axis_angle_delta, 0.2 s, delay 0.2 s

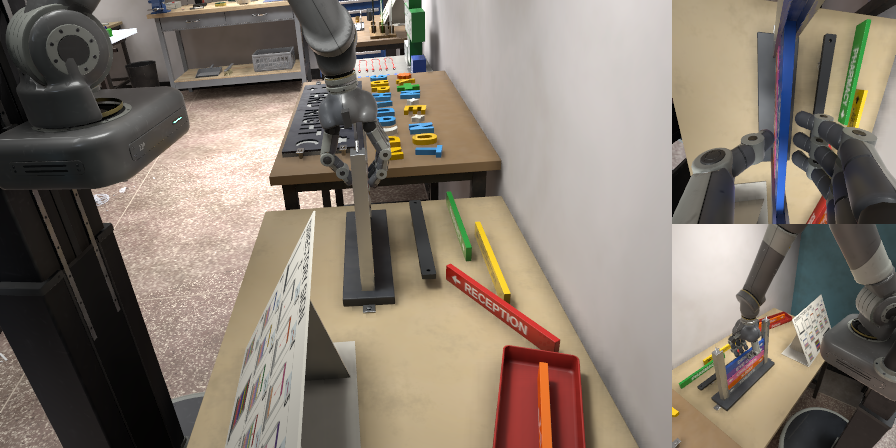R 455 251 199, 12 3 -99, 98 13 12, 24, tips 0 -25 176, 30 23 178, 0 22 178, -30 23 178. Base. Camera 607 -716 623, -19 86 -48, 98 17 -9

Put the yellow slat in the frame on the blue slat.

position: 6.1 -2.2 6.1; rotation: -0.93 0.34 0.16 0.4; gripper: 2.8; thumb: 0.0 -0.2 0.0; index: 0.0 0.2 0.0; middle: 0.0 0.2 0.0; ring: 0.0 0.2 0.0
base: 0.0 0.0 0.0
